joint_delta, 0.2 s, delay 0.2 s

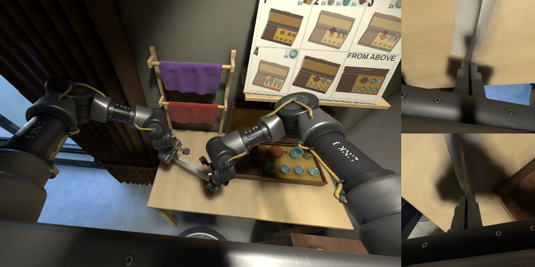R joints 79 0 -119 111 -69 -33 136, 385 -42 92, 21 3 -98, 88 -44 18, 2. L joints 82 24 -119 103 -53 -21 49, 488 163 91, 16 -8 -98, -88 43 -18, 2. Torso joints 889. Base. Head 5 52. Camera 125 7 758, 62 5 -78, 8 -100 0

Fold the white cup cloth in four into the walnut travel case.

R468468482493489464536502 L480518475528534455494502 T499 B500500500 E500500
